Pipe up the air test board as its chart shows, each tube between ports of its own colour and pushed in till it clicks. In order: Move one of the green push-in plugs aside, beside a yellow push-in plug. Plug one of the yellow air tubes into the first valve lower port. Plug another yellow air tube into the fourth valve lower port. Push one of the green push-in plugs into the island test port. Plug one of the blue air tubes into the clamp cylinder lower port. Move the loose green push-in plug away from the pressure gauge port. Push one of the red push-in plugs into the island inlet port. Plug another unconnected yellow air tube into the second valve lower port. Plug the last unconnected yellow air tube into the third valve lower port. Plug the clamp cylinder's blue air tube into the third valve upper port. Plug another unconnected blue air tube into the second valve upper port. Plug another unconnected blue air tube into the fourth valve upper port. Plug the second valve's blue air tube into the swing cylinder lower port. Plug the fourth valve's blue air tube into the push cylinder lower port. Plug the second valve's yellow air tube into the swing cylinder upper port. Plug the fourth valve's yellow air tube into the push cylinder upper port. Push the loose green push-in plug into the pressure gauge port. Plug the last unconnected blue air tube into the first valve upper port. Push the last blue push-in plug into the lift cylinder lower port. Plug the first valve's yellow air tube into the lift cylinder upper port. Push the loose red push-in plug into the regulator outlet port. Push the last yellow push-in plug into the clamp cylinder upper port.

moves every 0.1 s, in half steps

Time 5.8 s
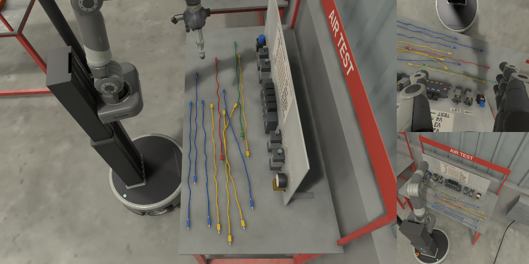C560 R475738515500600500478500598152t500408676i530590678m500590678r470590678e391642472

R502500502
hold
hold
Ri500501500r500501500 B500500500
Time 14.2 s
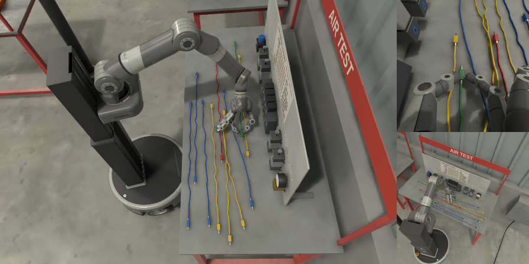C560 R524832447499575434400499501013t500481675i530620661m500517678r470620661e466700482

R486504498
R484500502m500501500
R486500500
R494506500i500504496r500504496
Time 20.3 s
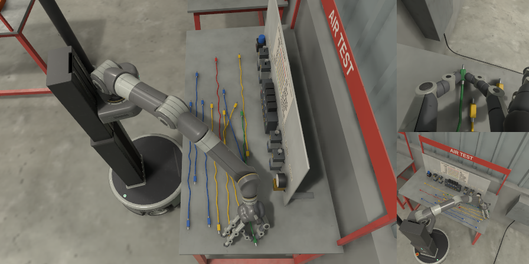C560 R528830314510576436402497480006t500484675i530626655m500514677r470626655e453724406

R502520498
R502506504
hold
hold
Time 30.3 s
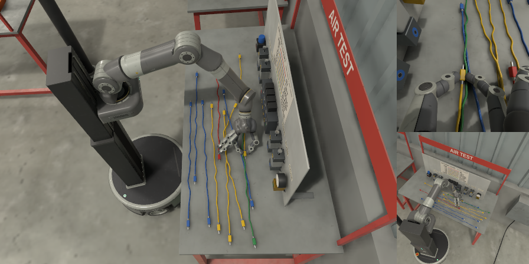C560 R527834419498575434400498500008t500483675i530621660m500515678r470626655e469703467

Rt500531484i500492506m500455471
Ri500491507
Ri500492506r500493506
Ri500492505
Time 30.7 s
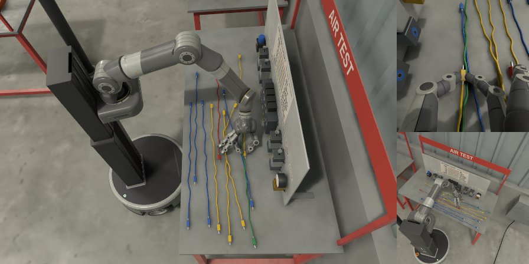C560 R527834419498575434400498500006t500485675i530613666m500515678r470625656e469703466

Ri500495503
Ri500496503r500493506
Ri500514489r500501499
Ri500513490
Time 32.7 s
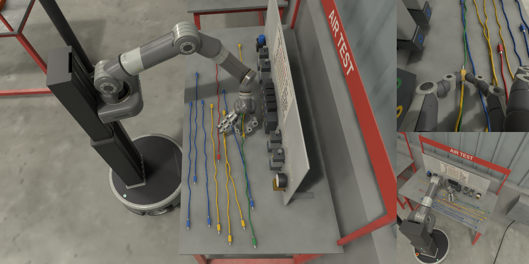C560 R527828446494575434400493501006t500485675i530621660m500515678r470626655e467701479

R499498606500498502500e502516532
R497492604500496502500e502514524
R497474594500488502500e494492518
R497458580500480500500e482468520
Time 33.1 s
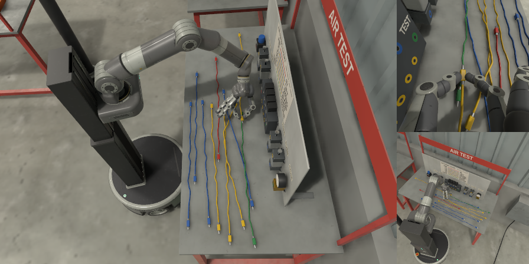C560 R526825469496575434400491496006t500485675i530621660m500515678r470626655e467702485

R497460558500472498500
R496474536502466498500
R498482520502464498500
R498486512502462498500
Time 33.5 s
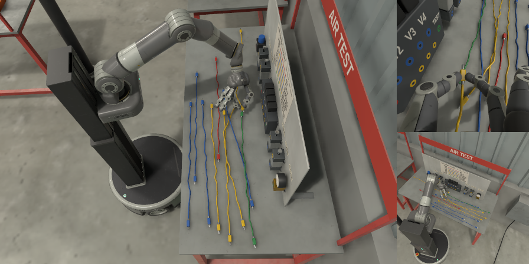C560 R526818478514575436404493471006t500485675i530621660m500515678r470626655e461692487

R496490512502462498500
R496490512500464498500
R498492510500464498500e476466502
R498494508502464498500
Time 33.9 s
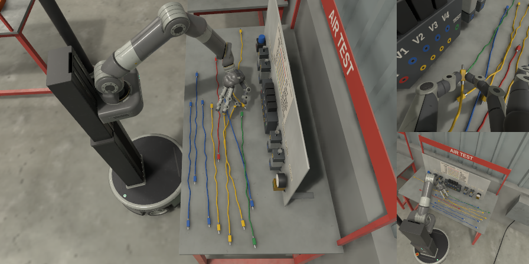C560 R526816481533575443417494445006t500485675i530621660m500515678r470626655e456684487

R496496508502464500500
R496496508502464500500
R498494508502464498500
R500494508502464498500
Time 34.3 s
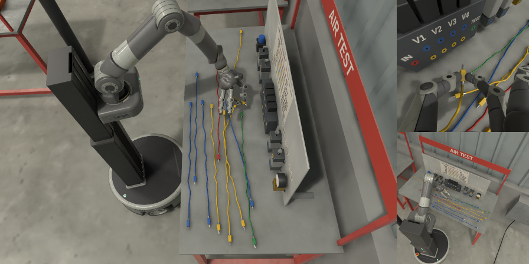C560 R526815483548575455436495424006t500485675i530621660m500515678r470626655e452678484

R504496508504462498500
R510498508504462500500
R518500508502464500500
R526500508502464498500e505496458
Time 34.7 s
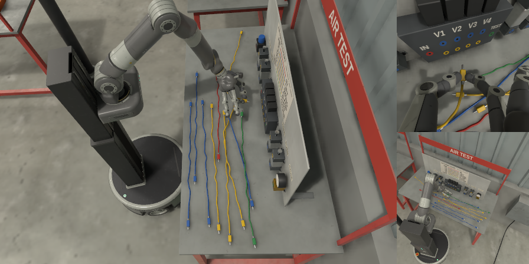C560 R529814486559576472460497408006t500485675i530621660m500515678r470626655e450675479

R534500508504462500500e509502448
R536506506504464500500
R538518506504468498500
R538530506504470498500
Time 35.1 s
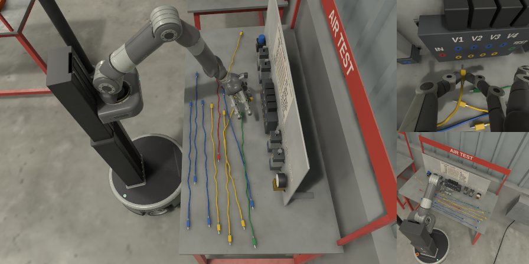C560 R536816488564576490486499401006t500485675i530621660m500515678r470626655e453677469

R532534502502478500500
R522532498502488500500
R512520500
hold
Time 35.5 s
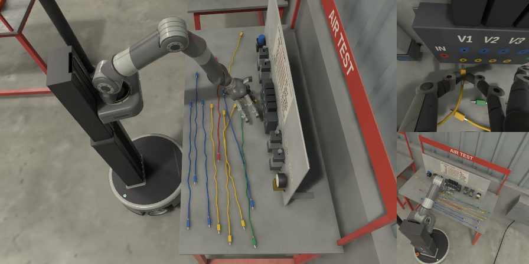C560 R541823488565576498497499400006t500485675i530621660m500515678r470626655e458683463

hold
hold
hold
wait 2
R500500500500498500500
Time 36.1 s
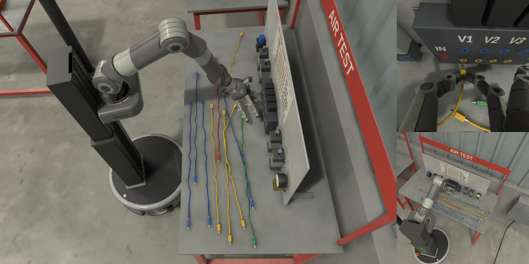C560 R541823488565576498497500400006t500485675i530621660m500515678r470626655e458683463

hold
hold
R506500498
R514500498
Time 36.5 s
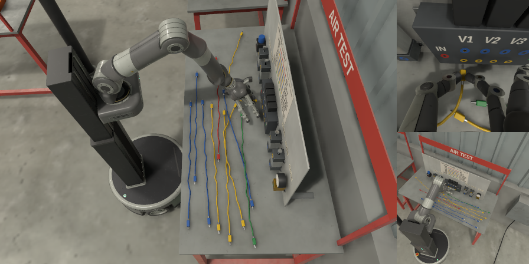C560 R542823488565576498498500400006t500485675i530621660m500515678r470626655e458684463

R516500498500498500500
R512500500
R510498500
R510498500
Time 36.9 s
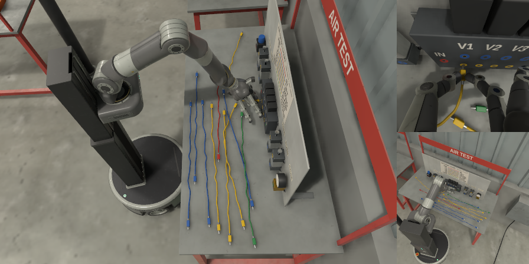C560 R545823488565576499498500400006t500485675i530621660m500515678r470626655e459684463

R508500500
R508500502
R508500502
hold
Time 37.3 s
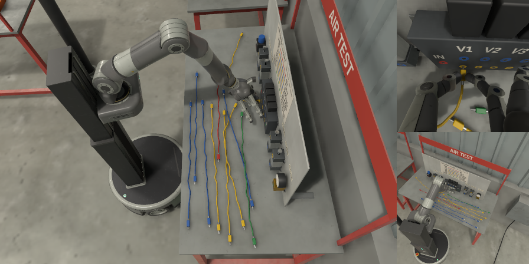C560 R546823488565576499498500400006t500486675i530621660m500515678r470626655e459685463

hold
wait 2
R512500502
R520502502
R520502502
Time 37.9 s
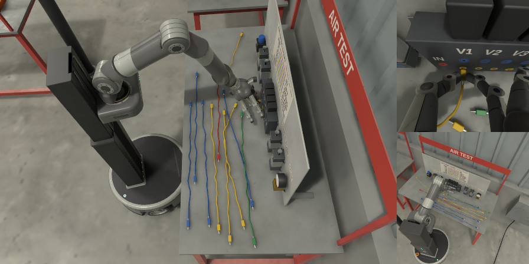C560 R547823488565576499498500400006t500486674i530621660m500515678r470626655e460685464

R522500502
R524502500
R522502502
Ri500506494
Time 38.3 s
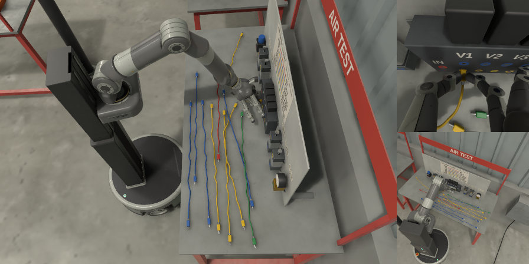C560 R548823488565576498498500400006t500486674i530621660m500515678r470626655e460686465

R520500500
R518500500
R516500500i500506494
R510500500i500506494
R504500502i500506494
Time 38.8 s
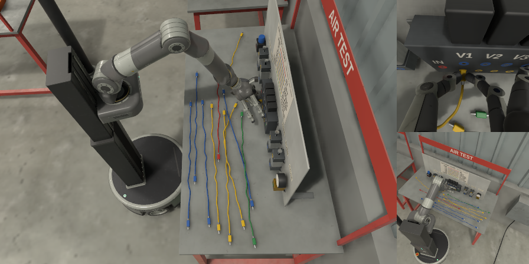C560 R548823488565576498498500400006t500486674i530623659m500515678r470626655e460685465

R500500502
R496500502
hold
hold
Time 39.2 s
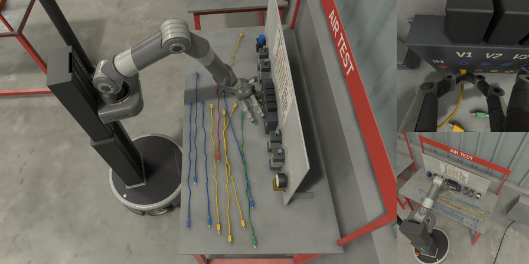C560 R548823488565576498498500400006t500486674i530624658m500515678r470626655e460685464

Rt500515493i500502498m500475488
R500500502t500499500i500501500m500499500
Rt500498500m500501500
R502498500t500497500i500501499m500502500
R502498500t500497500i500499501m500502499
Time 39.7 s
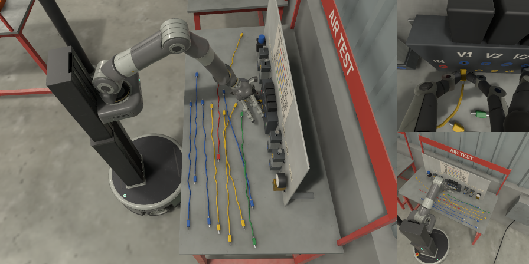C560 R548823488565576499498500400011t500483675i530624657m500518679r470626655e460685464

R498494500t500496500i500498502m500502499
R488482500500498500500t500498500i500499501
R474468498500494500500t500498500i500501499m500502500
R458456495500486500500t500498500r500499501
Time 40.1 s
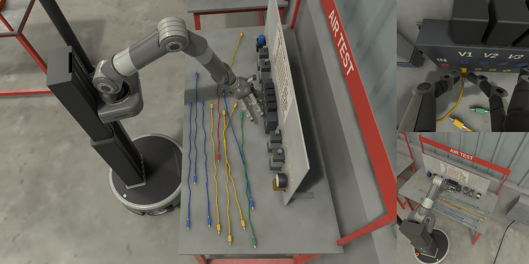C560 R545819488565576500501500400016t500480675i530623658m500520678r470626655e457681463

R442456491500478500500t500497501
R436472487502472500500i500501499r500499501
R436490483502466500500t500498501r500499501
R448502483502462500500
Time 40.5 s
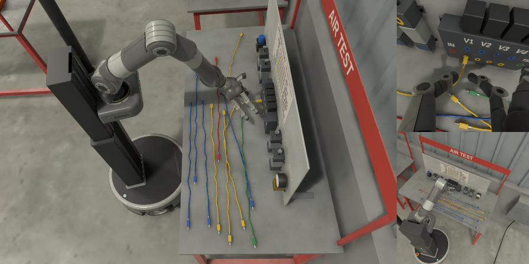C560 R531812486564576513521499402020t500478676i530624657m500521678r470625656e449674448

R460506486502462500500
R472508486502462500500t500499500
R478512488502462502500
R480512486502462502500
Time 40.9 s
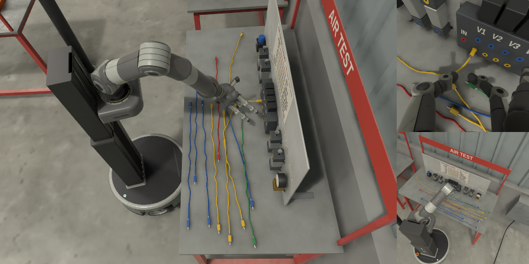C560 R524814484557576531548499412021t500477676i530625657m500521678r470625657e444678428

R478512484502462500500
R474514484502462500500
R470514484502462500500
R470518486502466500500
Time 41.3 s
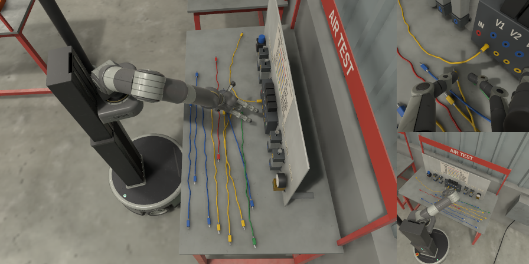C560 R518817481546576546571500430021t500477676i530625657m500521678r470625657e438689408

R474522488502472500500
R482528494502478500500
R490532496502486500500
R498520498500492500500
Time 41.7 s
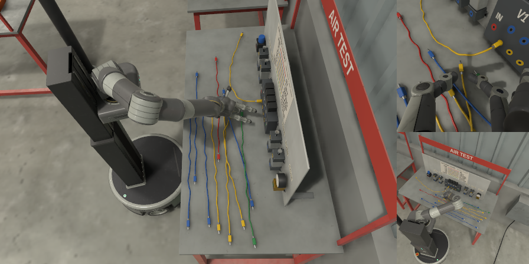C560 R514823480538575554582500443021t500477676i530625657m500521678r470625657e434701396

R498506500
hold
R500500500
R502502500
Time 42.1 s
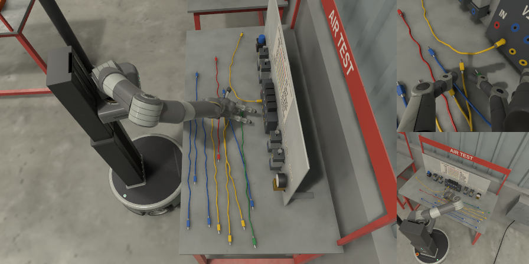C560 R513824480537576554583500444021t500477676i530625657m500521678r470625657e434702396

R508510510500496500500
R514518522500490500500
R518526528500488502500
R518532526500488500500
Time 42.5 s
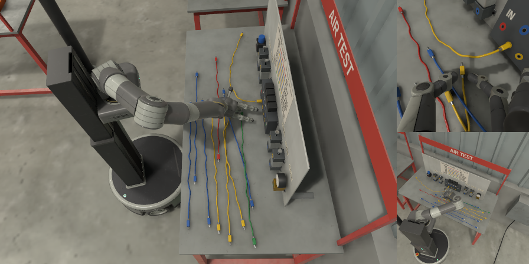C560 R516827484533576556586500449021t500477676i530625657m500521678r470625657e439708397

R514534520500488500500
R508530510500490500500
R504522506
R502516502500498500500
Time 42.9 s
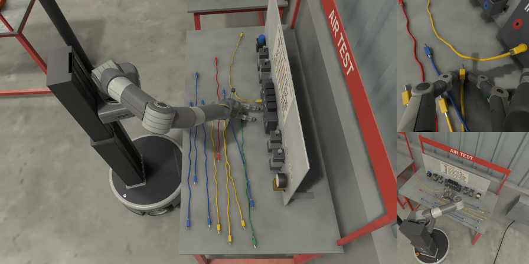C560 R518834487529576559589500455021t500477676i530625657m500521678r470625657e443716397

R500508500
hold
hold
Rt500504500m500495500
hold
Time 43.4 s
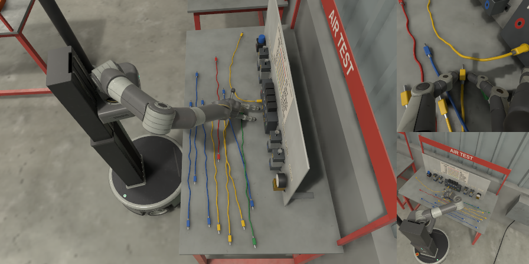C560 R518834487529575559590500456019t500477675i530625657m500520678r470625656e443717397

Rm500495500
Rt500504500m500495500
R502506498t500505500m500495500
Rm500495500
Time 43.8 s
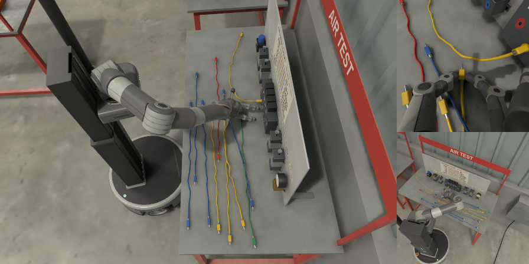C560 R518834487528575559590501456012t500479676i530625657m500515678r470626656e443717397

Rt500505498i500499501m500492497r500498502
Rt500517492i500494505m500475487r500493506
Rt500528486i500493506m500461475
Rt500530484i500492506m500458472r500493506
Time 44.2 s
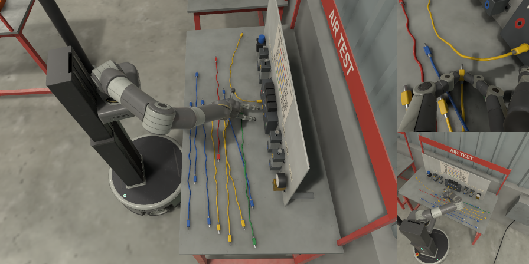C560 R518834487529575559590500456007t500481675i530620661m500512677r470624658e443717397

Rt500530485i500492506r500493506
Ri500492506m500458473r500492506
Ri500492505
Ri500492505r500492506
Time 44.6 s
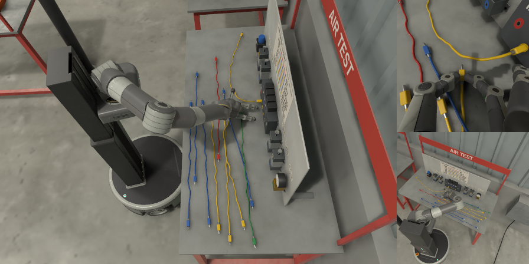C560 R518834487530576558590499456007t500482675i530610668m500512677r470621660e443716397

Ri500492505
Ri500515489r500507494
Rr500511490
Ri500517487r500512488
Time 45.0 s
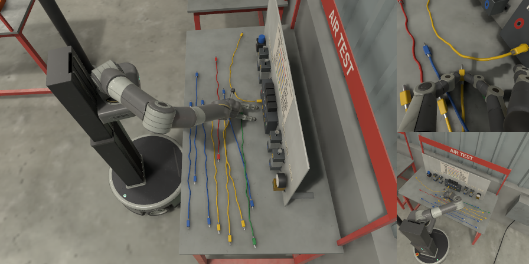C560 R518834487529576558590499456006t500482675i530617663m500512677r470627655e443717397

Ri500509492r500505495
Rr500498502
Ri500502498r500497503
Rr500496504
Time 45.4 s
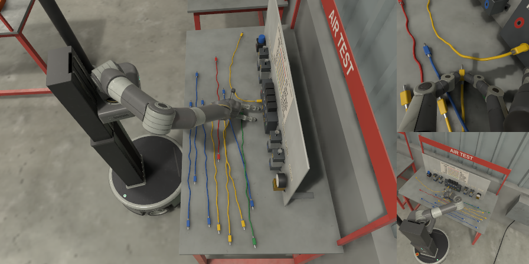C560 R518835487529575559590500456006t500482675i530626655m500512677r470627654e443717397

hold
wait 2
R500486500500504500500
R500466498500510500500
R504452494498520498500
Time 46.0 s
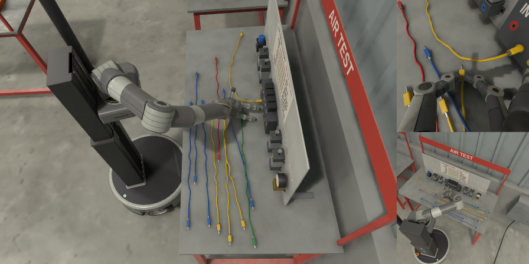C560 R518831486531575558588501453006t500482675i530626655m500512677r470627655e442713398

R506450490498526500500
R508458486500530500500
R510466484500534500500
R510474482500536500500
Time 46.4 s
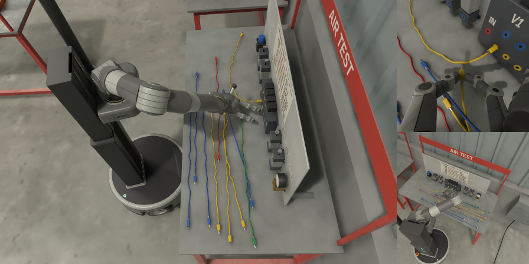C560 R521821483544576549574500433006t500482675i530626655m500512677r470627655e441696406

R510478484500536500500
R510480480500536500500
R512482478498536500500
R510486478498536500500
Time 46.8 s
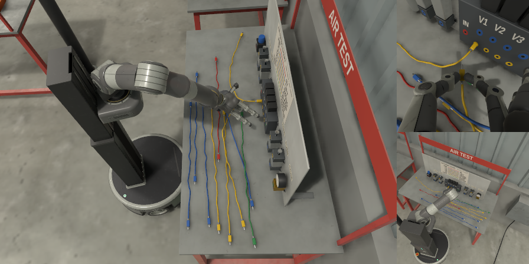C560 R523817479554576537556501417006t500482675i530626655m500512677r470627655e442683418

R508490478498538500500
R506494474498538500500
R504496472498536500500
R506496472498536500500
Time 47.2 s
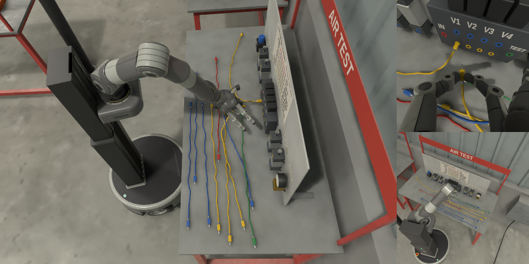C560 R525815472563576518527500404006t500482675i530626655m500512677r470626655e444676430

R512496470498536500500
R532498460498534500500
R553504451498530500500
R559520457500522500500
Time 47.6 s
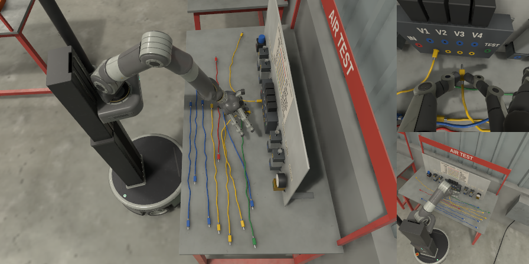C560 R532815462566575501501500400006t500482675i530626655m500512677r470626655e447675439

R554534469500514500500
R540538482498510500500
R524534494498506500500
R510520500
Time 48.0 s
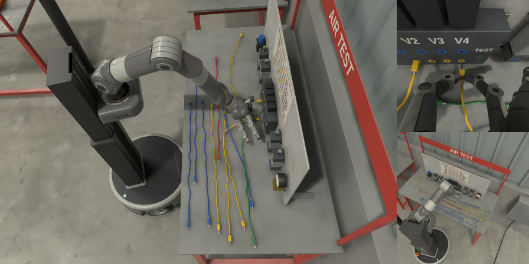C560 R541822458565576496493500400006t500482675i530626655m500512677r470626655e454683440

hold
hold
hold
hold
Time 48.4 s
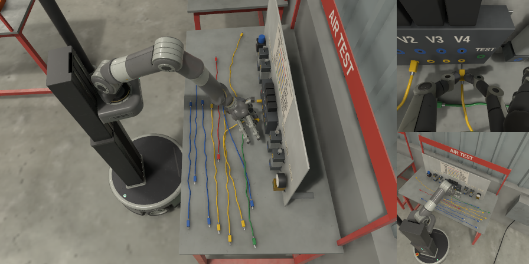C560 R542823458565575495493500400006t500482675i530626655m500512677r470626655e454684441

hold
R500500500
hold
R502500500
R508500500
R512502500500498502500
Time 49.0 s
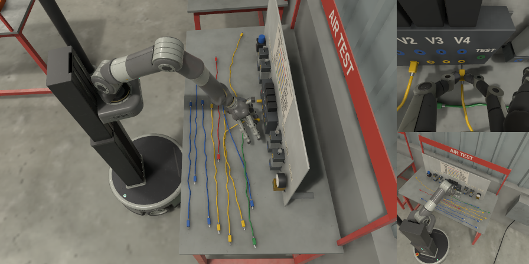C560 R542823458565575495493500400006t500482675i530626655m500512677r470626655e455684441

R514502500
R512500500
R508498502
R508500502
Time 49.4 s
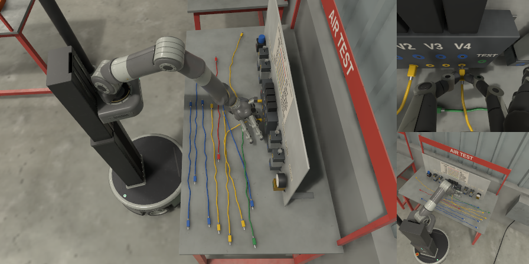C560 R545823458565576496494500400006t500482675i530626655m500512677r470626655e455685442

R508500500
R508500500
hold
hold
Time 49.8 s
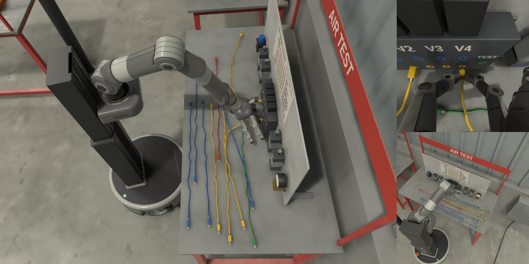C560 R545823458565576496493500400006t500482675i530626655m500512677r470626655e456685442

R512502500
R520502500
R520504500
R522502500500500498500
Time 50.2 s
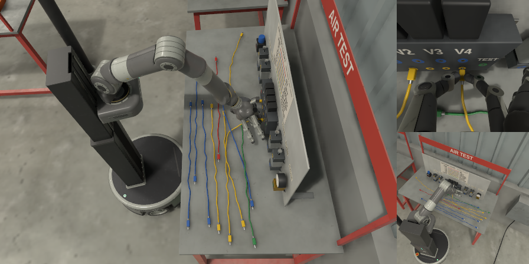C560 R547823458564576496493500400006t500482675i530626655m500512677r470626655e456685443

R524502500
R526502498
R520502500
R520502500
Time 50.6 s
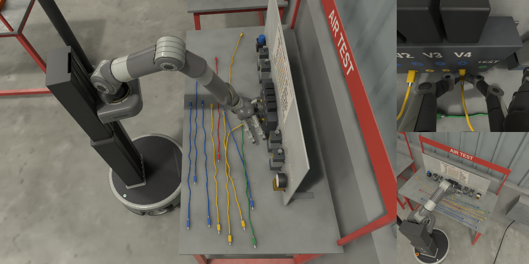C560 R548823458565576496493500400006t500483674i530626655m500512677r470626655e457686443

R518502500
R516502500
R510502500
R504502500
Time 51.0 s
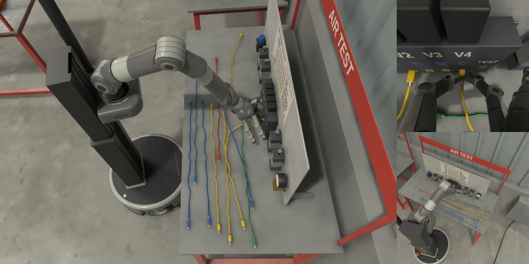C560 R548823458565576496493500400006t500483675i530626655m500512677r470626655e456686443

R500502500
R498502500
R496502500
hold
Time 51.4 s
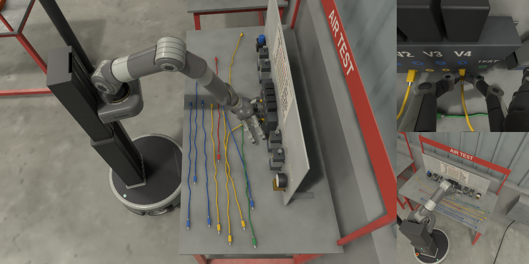C560 R548823458565576496493500400006t500482675i530626655m500512677r470626655e456686442

hold
R498502502t500515494m500477489
R500500502t500500499m500499500
Rt500498500m500501500
R502498500t500497500m500502500
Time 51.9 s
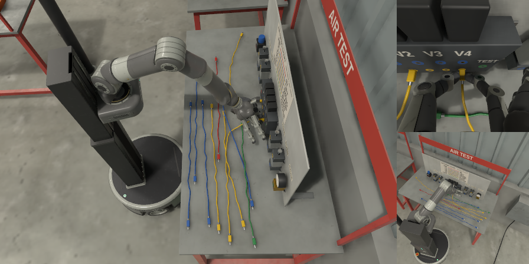C560 R548823458565576496493500400010t500480675i530626655m500514678r470626655e456686443

Rt500497500m500502499
R500494500
R492478500502500500500t500499500m500501500
R484460500506502500500t500501500m500502500
